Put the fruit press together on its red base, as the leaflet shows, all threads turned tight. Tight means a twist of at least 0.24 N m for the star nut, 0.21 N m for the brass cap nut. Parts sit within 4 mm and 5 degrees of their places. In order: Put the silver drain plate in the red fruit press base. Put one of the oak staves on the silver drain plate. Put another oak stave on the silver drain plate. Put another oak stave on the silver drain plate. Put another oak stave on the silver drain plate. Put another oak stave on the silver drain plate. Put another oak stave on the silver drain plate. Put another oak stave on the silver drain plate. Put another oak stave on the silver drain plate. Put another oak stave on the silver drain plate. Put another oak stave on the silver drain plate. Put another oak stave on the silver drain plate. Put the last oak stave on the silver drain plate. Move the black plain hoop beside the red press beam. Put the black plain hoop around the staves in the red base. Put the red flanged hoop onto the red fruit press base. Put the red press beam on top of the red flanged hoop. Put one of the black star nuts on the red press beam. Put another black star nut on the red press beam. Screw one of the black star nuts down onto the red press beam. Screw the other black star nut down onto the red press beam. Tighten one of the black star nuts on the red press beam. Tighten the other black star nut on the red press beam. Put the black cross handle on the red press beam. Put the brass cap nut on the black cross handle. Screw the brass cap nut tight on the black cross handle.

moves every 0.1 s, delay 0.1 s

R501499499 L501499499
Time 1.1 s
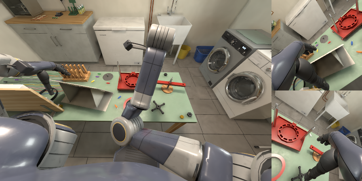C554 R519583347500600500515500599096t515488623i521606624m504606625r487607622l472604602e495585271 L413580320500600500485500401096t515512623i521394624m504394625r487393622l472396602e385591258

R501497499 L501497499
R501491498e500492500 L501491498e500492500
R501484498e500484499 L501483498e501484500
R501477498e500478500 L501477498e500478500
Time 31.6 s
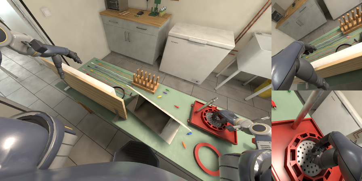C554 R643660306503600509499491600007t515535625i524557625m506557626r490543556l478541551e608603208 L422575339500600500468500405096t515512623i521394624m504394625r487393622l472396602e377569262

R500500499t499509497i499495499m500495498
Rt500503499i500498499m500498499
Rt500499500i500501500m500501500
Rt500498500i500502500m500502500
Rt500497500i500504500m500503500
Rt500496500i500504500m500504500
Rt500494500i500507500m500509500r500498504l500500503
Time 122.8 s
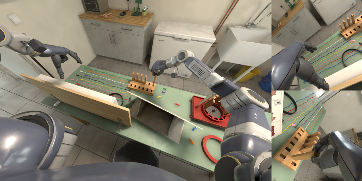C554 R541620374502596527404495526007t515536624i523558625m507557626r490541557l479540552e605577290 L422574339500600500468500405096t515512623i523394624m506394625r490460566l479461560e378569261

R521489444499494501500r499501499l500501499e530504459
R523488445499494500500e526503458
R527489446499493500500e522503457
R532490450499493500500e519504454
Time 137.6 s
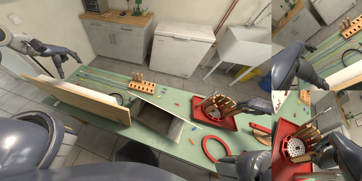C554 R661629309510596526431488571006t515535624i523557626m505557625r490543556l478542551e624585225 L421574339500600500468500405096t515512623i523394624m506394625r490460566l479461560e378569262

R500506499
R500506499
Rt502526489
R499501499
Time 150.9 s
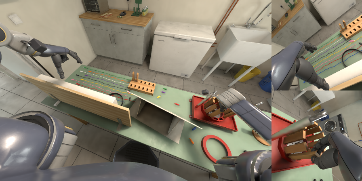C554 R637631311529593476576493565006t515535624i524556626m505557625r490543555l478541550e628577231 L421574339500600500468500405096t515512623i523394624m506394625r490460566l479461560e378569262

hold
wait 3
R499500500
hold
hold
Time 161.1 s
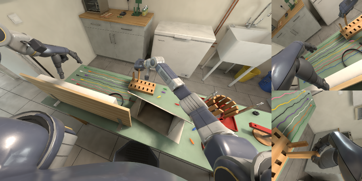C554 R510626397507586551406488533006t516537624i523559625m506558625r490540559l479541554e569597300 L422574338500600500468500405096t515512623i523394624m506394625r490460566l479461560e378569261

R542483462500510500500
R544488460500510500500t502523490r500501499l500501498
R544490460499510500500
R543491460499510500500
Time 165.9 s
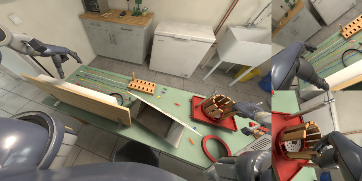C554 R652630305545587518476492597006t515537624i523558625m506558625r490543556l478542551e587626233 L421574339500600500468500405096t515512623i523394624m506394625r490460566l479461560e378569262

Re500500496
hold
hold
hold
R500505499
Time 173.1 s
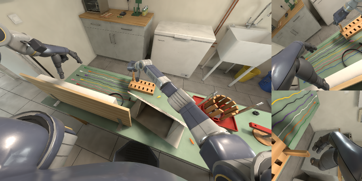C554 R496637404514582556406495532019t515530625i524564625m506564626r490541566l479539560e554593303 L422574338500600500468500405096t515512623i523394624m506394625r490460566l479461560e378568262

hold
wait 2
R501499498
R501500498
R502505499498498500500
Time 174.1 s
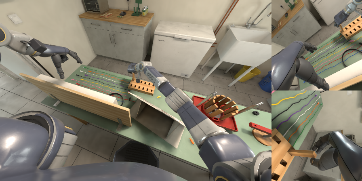C554 R496643404514583554405496530019t515530625i524564625m506564626r490541566l479539560e551593303 L422574339500600500468500405096t515512623i523394624m506394625r490460566l479461560e378568262

Rt500505500i500495500m500494500
Rt500505500i500495500m500494500
Rt500501500i500495500m500499500
Rt500507498i499498499m500497498
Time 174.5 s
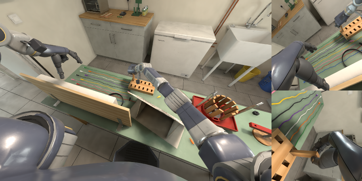C554 R496645404514583554405496530009t515534625i524559626m506558626r490541566l479539560e550593303 L422574339500600500468500405096t515512623i523394624m506394625r490460566l479461560e378568262

Rt501517494i498494497m500493496r500500498l500501498
Rt503526489i498490495m499489494r500500497l501500497
Rt503526489i498488496m499488494l501501497
Ri498488495m499487493r500500497l501501497
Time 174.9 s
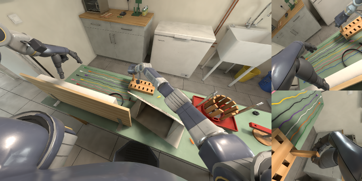C554 R496645404514583554405496530007t515536624i524558625m506558625r490541564l479539558e550593303 L422574339500600500468500405096t515512623i523394624m506394625r490460566l479461560e378568262

R501496498i497487495r500500497
R501483498m500487494l500500498
R502468498r500500497l500500498
R508454494500502501500e521493504
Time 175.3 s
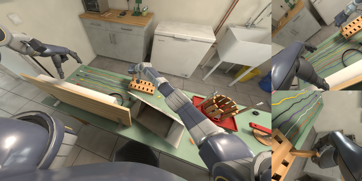C554 R496642404514583554405496530006t515536624i524558625m506558625r490541560l479540555e551593303 L422574339500600500468500405096t515512623i523394624m506394625r490460566l479461560e378568262

R516448488500505500500r500501497l500501498e529494503
R527453481500508500500
R535461475500511500500
R541467472500513500500r500501499l500501499
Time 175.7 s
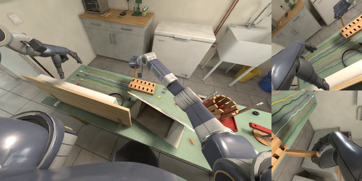C554 R503622400517583553407496536006t515537624i524558625m507558625r490541557l478541552e564592303 L422574338500600500468500405096t515512623i523394624m506394625r490460566l479461560e378569262

R543471470499514500500
R544473470499514500500
R543473470500514500500
R544473470500514499500e524502488
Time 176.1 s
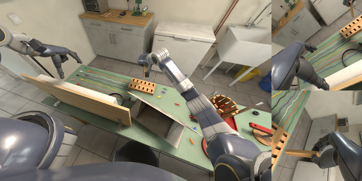C554 R521609388527583549416495554006t515537624i524558625m507558625r490542556l478542551e578597297 L422574339500600500468500405096t515512623i523394624m506394625r490460566l479461560e378569262

R544473469499514499500e523499490
R544472470499514500500e521498491
R545473470500514500500e519497491
R546474470500514499500
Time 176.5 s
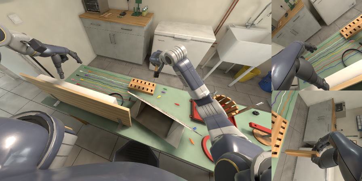C554 R540597375536583543429495570006t515537624i524558625m507558625r490542556l478542551e588597292 L422574339500600500468500405096t515512623i523394624m506394625r490460566l479461560e378569262

R546477469499515499500
R546480468499515500500
R547484468500515500500
R549488467500515500500
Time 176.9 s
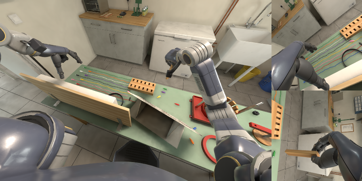C554 R560587361545583534445495584006t515537624i524558625m507558625r490542556l478542551e596597287 L421574339500600500468500405096t515512623i523394624m506394625r490460566l479461560e378568262

R550491467499516500500e519500481
R550495467499516499500
R549499467499516499500
R549503467499516500500
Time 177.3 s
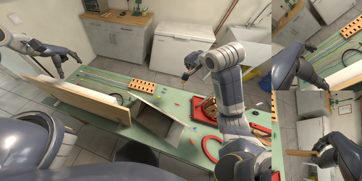C554 R581583347552582523466495594006t515537624i524558625m507558625r490542556l478542551e604598278 L421574339500600500468500405096t515512623i523394624m506394625r490460566l479461560e378569262

R549505467500515500500
R549507467500515499500
R549509467500515499500e507512467
R549510468500515500500e505511467
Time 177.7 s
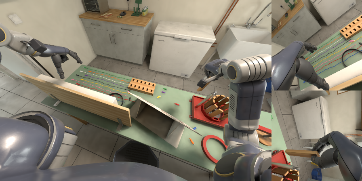C554 R603586333556582511488495599006t515537624i524558625m507558625r490542556l478542551e608604265 L421574339500600500468500405096t515512623i523394624m506394625r490460566l479461560e378569262

R548509468500515500500e501511469
R548509468499516499500e498511471
R548511468499515499500t504525489i498489495r499501499e496511472
R546516469500514500500e491514472
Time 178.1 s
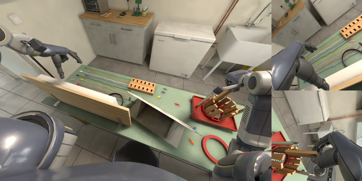C554 R624590318557582497512495599006t515537624i524558625m507558625r490542556l478542551e608609251 L421574339500600500468500405096t515512623i523394624m506394625r490460566l479461560e378569262

R542524471500513500500e484519473
R531538479500510499500e472526475
R518549487500506499500e461530478
R507555494e453530482
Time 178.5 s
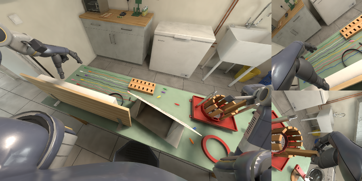C554 R642602307556582487530495595006t516537624i524559625m507558625r490543556l478542551e601617239 L421574339500600500468500405096t515512623i523394624m506394625r490460566l479461560e378569262

R501554498e451525486
R499543499
R499530499
R500516499
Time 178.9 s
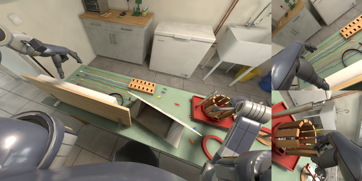C554 R644624305556582485532495595006t516537624i524559625m507558625r490543556l478542551e582628233 L422574339500600500468500405096t515512623i523394624m506394625r490460566l479461560e378569262

hold
hold
Rt502524490i498488496m498486493
hold
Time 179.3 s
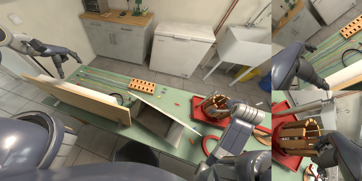C554 R644628305556582485532495595006t516537624i524559625m507558625r490543556l478542551e578629233 L421574339500600500468500405096t515512623i523394624m506394625r490460566l479461560e378569262

hold
R502502501498497502500
R504504502496494503500
R503505501497495502500
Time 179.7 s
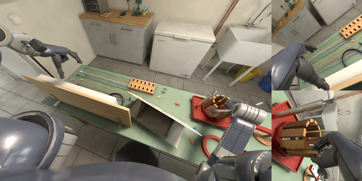C554 R644628306555582485529498596006t516537624i524559625m506557625r490543556l478542551e579629233 L422574339500600500468500405096t515512623i523394624m506394625r490460566l479461560e378569262

R501505500
R500506499
R499507499
hold
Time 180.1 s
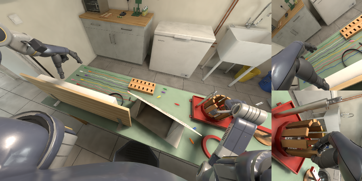C554 R645631306555583486526499597006t516537624i524559625m506557625r490543556l478542551e580629232 L422574339500600500468500405096t515512623i523394624m506394625r490460566l479461560e378569262

hold
hold
R502499499
R502494498t502524490m499487494
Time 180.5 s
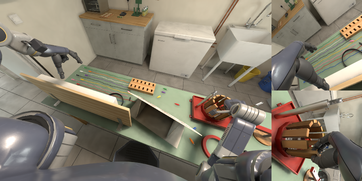C554 R645631307555582486526499597006t516537624i524559625m506557625r490543556l478542551e580629233 L422575339500600500468500405096t515512623i523394624m506394625r490460566l479461560e378569262

R501494498
R500496499
hold
R500499499
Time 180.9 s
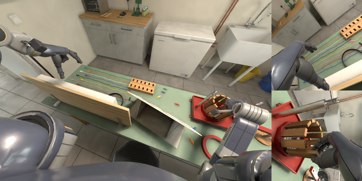C554 R645629306554583486526500597006t516537624i524559625m505557625r490543556l478542551e581628233 L421574339500600500468500405096t515512623i523394624m506394625r490460566l479461560e378569262

hold
R500501499501499501500
R500501499501499502500
R500503498
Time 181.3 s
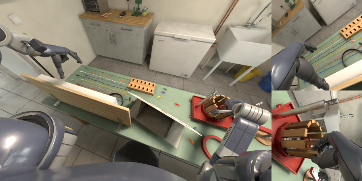C554 R644629306554583487525499597006t516537624i524559625m505557625r490543556l478542551e581628233 L421574339500600500468500405096t515512623i523394624m506394625r490460566l479461560e378569262

R500505499
R500506499
R500506499
R500504499
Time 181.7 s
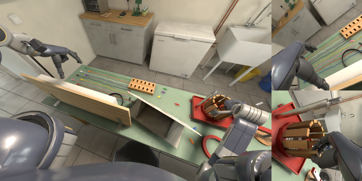C554 R644631306553584487525499597006t516537624i524559625m505557625r490543556l478542551e580629232 L422574339500600500468500405096t515512623i523394624m506394625r490460566l479461560e378569262

hold
hold
R500505499t501524490m500488494
R500510499
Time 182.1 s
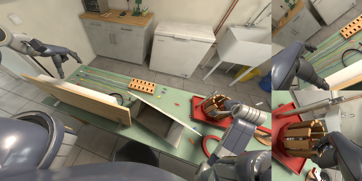C554 R644632306553584487525499597006t516537624i524559625m505557625r490543556l478542551e579629232 L421574339500600500468500405096t515512623i523394624m506394625r490460566l479461560e378569262

R500511499
R500510499
hold
hold
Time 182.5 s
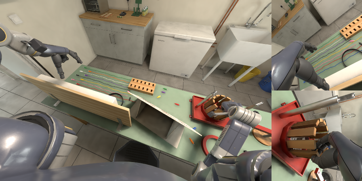C554 R644637306553584487525499597006t515537624i524559625m505558625r490543556l478542551e575630232 L422574339500600500468500405096t515512623i523394624m506394625r490460566l479461560e378569262

hold
R500501499t501518493i498490497m500491496
Rt500506498i499497499m500497499
Rt500499500i500501500m500501500
Rt500498500i500503500m500502500
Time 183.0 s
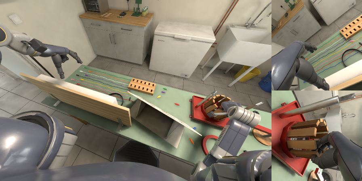C554 R644637306553584487525499597008t515535624i524559625m505558626r490543556l478542551e575630232 L422574339500600500468500405096t515512623i523394624m506394625r490460566l479461560e378569262

Rt500498500i500504500m500503500
R501500499t500497500i500504500m500504500
Rt500495500m501505500r500498504l501498503
Rm501503500r500499504l500499503
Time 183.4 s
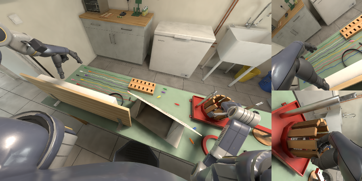C554 R644637306553584487525499597015t515532624i524563625m505562626r490543556l478542551e575630232 L422574339500600500468500405096t515512623i523394624m506394625r490460566l479461560e378569262

Rr500498507l500498505
Rm501500500r500500504l500499503
Rr500500503
Rr500500502l501500502
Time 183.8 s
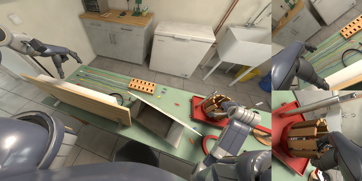C554 R644637306553584487525499597020t515529624i524564625m506564626r490541563l478539556e575630232 L422574339500600500468500405096t515512623i523394624m506394625r490460566l479461560e378569262

R500497499r500499503
R500484499r500500502
R500468499r500500502l500500502e528491500
R501453499r500500501
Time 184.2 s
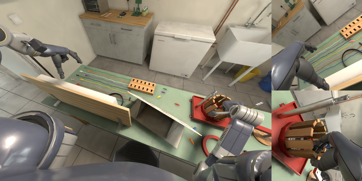C554 R644632306553584487525499597020t515529624i524564625m506564626r490540565l479539558e577630232 L422574339500600500468500405096t515512623i523394624m506394625r490460566l479461560e378569262

R501443499
R500438499
R500438499
R500438499e548461517
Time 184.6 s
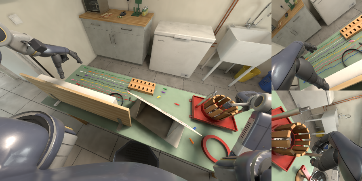C554 R644607306553584487525499597020t515529624i524564625m506564626r490540566l478539560e596621236 L421574339500600500468500405096t515512623i523394624m506394625r490460566l479461560e378569262

R500439499e544456519
R500439499e538455522
R500442499e531455523
R500453500e524460514
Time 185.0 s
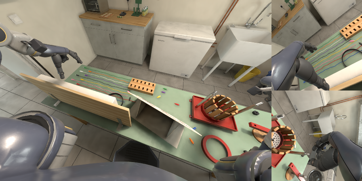C554 R644581306553584487525499597020t515529624i524564625m506564626r490540566l478539560e615603244 L421574339500600500468500405096t515512623i523394624m506394625r490460566l479461560e378569262

R500467499e518467502
R500483498e511480496
hold
hold
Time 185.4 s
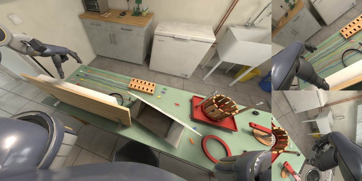C554 R644569306553584487525500597020t515529624i524564625m506564626r490540566l478539560e623588247 L421574339500600500468500405096t515512623i523394624m506394625r490460566l479461560e378568262

hold
B500500501
R500499499 B500500507
B500500518
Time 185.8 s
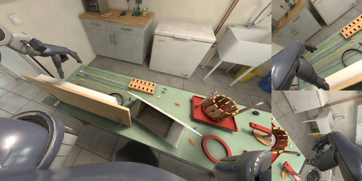C554 R644569306553584487525499597020t515529624i524564625m506564626r490540566l478539560e623588247 L421574339500600500468500405096t515512623i523394624m506394625r490460566l479461560e378568262

B501501531
B501501543
B501501553
B501501561
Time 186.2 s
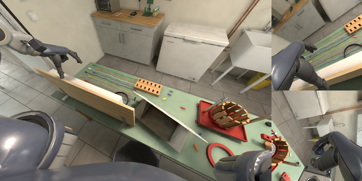C554 R644569306553584487525499597020t515529624i524564625m506564626r490540566l478539560e624588244 L421574339500600500468500405096t515512623i523394624m506394625r490460566l479461560e378568265

B501502568
B501502573
B501502575
B501502575
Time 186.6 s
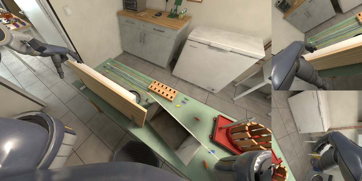C554 R644569306553584487525499597020t515529624i524564625m506564626r490540566l478539560e624588243 L421574339500600500468500405096t515512623i523394624m506394625r490460566l479461560e379568266

B501502573
B501501568
B501501561
B501501552
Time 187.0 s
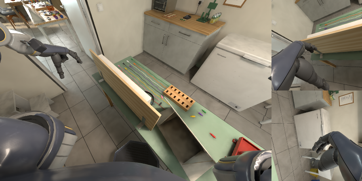C554 R644569306553584486525500597020t515529624i524564625m506564626r490540566l478539560e624588244 L422574339500600500468500405096t515512623i523394624m506394625r490460566l479461560e379568265

B500501541
B500501530
B500501517
hold
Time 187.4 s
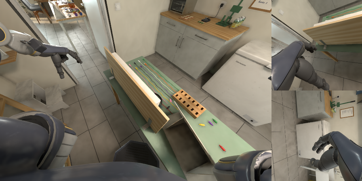C554 R644569306553584486525500597020t515529624i524564625m506564626r490540566l478539560e624588246 L421574339500600500468500405096t515512623i523394624m506394625r490460566l479461560e378569263

hold
hold
hold
hold
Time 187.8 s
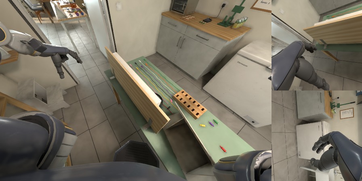C554 R644569306553584487525499597020t515529624i524564625m506564626r490540566l478539560e623588247 L421574339500600500468500405096t515512623i523394624m506394625r490460566l479461560e377568262

hold
R490509503500494502500e500502492
R480519509499487504500e500504483
R472528513499482505500e499505477
R466534516499478507500e495513482
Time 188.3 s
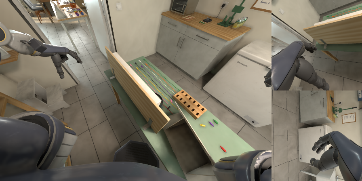C554 R640573309552585491516501599020t515529624i524564625m506564626r490540566l478539560e624589243 L421574339500600500468500405096t515512623i523394624m506394625r490460566l479461560e378568262

R463537517498476508500e489523493
R462537518498476508500e485527500
R462537518498476508500
R463537518498476508500
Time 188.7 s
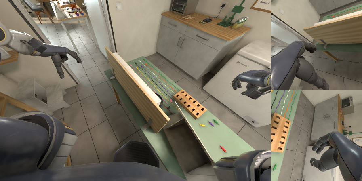C554 R624589317543590505482504598020t515529624i524564625m506564626r490540566l478539560e620597239 L421574339500600500468500405096t515512623i523394624m506394625r490460566l479461560e378568262

R463537518498476508500
R463537518497476507500
R464536519496476507500
R464536519496476506500
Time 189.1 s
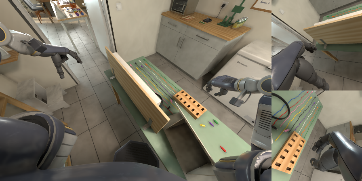C554 R607606326529595514447504585020t515529624i524564625m506564626r490540566l478539560e612607242 L421574339500600500468500405096t515512623i523394624m506394625r490460566l479461560e378568262

R463537519496476505500e493506515
R463537519495476505500i500501500m500501500
R464537519494476505500
R463537520494476504500
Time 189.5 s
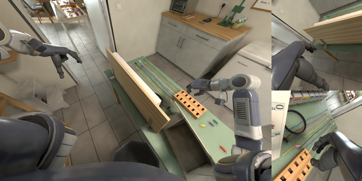C554 R590622335516598515420504560020t515529624i524564625m506564626r490540566l478539560e609609249 L421574339500600500468500405096t515512623i523394624m506394625r490460566l479461560e378568262

R463537520494476504500
R463537520493476503500
R463536520493476503500
R464537519494477503500
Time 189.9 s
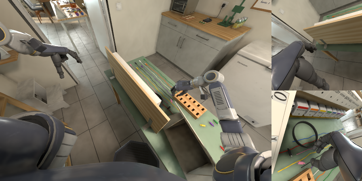C554 R573639343506600508403504526021t515529624i524565626m506565626r490540566l478539560e605608263 L421574339500600500468500405096t515512623i523394624m506394625r490460566l479461560e378568262

R470541516495481503500
R477544512496485502500e478492532
R487538506498491501500
R496529502
